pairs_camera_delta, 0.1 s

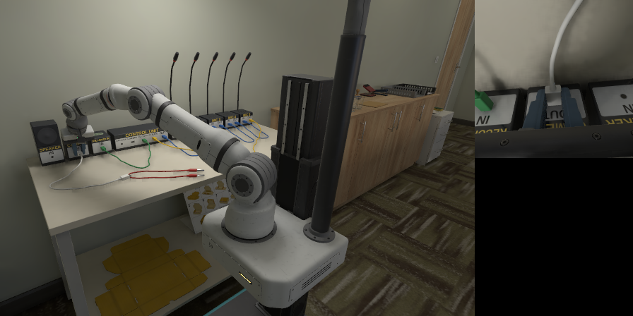R -672 -28 1199, -31 69 65, -77 22 -60, 19. Base. Camera 1301, 3 -92 -38

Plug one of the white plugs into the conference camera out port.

position x=+1 y=+1 z=-1 grip=+13
